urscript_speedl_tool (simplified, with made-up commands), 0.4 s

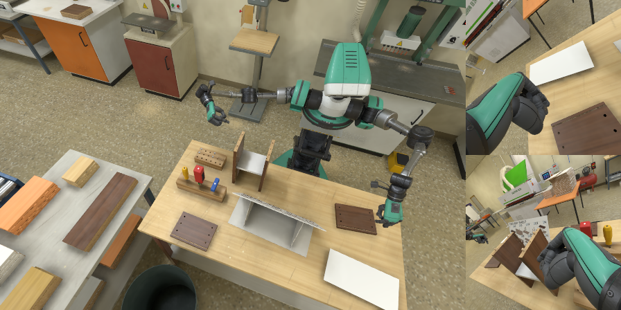R -4 877 879, 84 45 -30, -30 -8 -95, 0, tips 21 44 80, 17 48 124, 6 44 74, -10 40 66, -22 39 60. L 693 1021 409, -1 100 4, 12 -4 99, 0, tips 21 -44 81, 17 -48 124, 6 -44 74, -10 -40 66, -22 -39 60. Base. Camera 1209, 2 80 60, 100 -3 0

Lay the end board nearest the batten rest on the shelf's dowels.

right: speedl(in_tool([0.208, 0.048, 0.093, 0.08, -0.11, -0.13]), a=5)
right: rq_move(255)
right: set_thumb([0.000, 0.000, 0.000])
right: set_index([0.000, 0.000, 0.000])
right: set_middle([0.000, 0.000, 0.000])
right: set_ring([0.000, 0.000, 0.000])
right: set_little([0.000, 0.000, 0.000])
left: speedl(in_tool([-0.131, 0.122, 0.124, -0.33, 0.24, -0.44]), a=5)
left: rq_move(255)
left: set_thumb([0.000, 0.000, 0.000])
left: set_index([0.000, 0.002, -0.002])
left: set_middle([0.000, 0.000, 0.000])
left: set_ring([0.000, 0.000, 0.000])
left: set_little([0.000, 0.000, 0.000])
set_base([0.000, 0.000, 0.000])
